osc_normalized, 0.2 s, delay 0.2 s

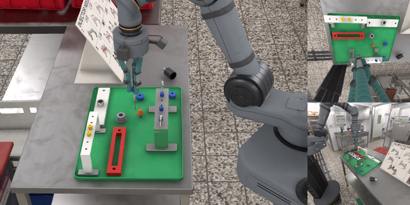R 553 128 231, 1 1 -100, 99 -12 1, 13. Camera -260 906 1090, 53 -56 -63, -74 -67 -3

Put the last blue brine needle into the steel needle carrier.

[-0.042, -0.243, -0.040, 0.007, -0.005, 0.077, 0.87]
